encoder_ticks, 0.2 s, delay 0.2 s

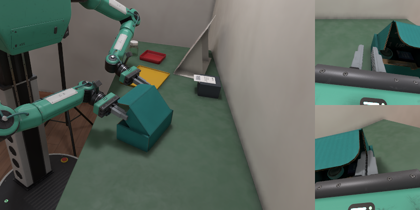R joints 43 13 -97 102 -38 -89 97, 532 60 125, 98 7 -18, 7 -100 -3, 2. L joints 12 65 -68 130 -48 -68 104, 460 306 135, 97 7 -25, 7 -100 -1, 18. Torso joints 840. Base. Camera 1031 -611 731, -40 74 -54, 84 53 11
2542,2201,949,3210,1613,1038,3155,2,2185,2792,1273,3522,1507,1270,3231,18,840,0,0,2048

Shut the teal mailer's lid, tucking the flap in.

2540,2202,958,3212,1642,1037,3144,0,2377,2944,1291,3623,2042,1431,2796,18,840,0,0,2048
